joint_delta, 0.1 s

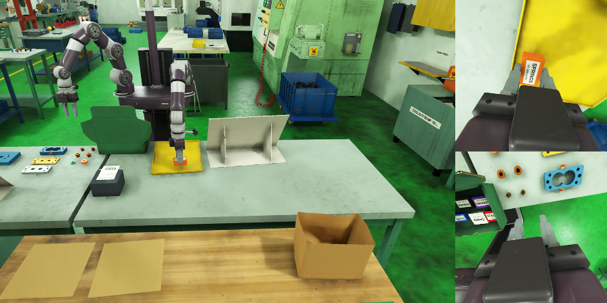R joints 43 9 22 109 4 37 -45, 325 -418 1061, 5 0 -100, 0 -100 0, 36. L joints -1 60 10 63 1 47 -78, 584 178 916, 0 -1 -100, -98 -19 0, 41. Torso joints 775. Base. Camera 1906 307 1695, -87 8 -49, 8 100 2

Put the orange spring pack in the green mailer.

L469377550634497445513490 B500500500
